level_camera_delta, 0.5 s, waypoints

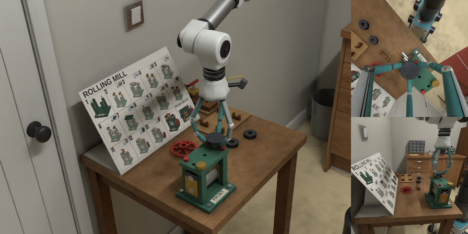R 71 794 1119, 0 100 0, -38 0 -92, 49, tips 0 -31 198, 27 15 199, -27 15 199. Base. Camera 972, -3 54 84, 100 6 0

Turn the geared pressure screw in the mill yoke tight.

R500499500500466500505t500497500i503501500m498502500 B500499500
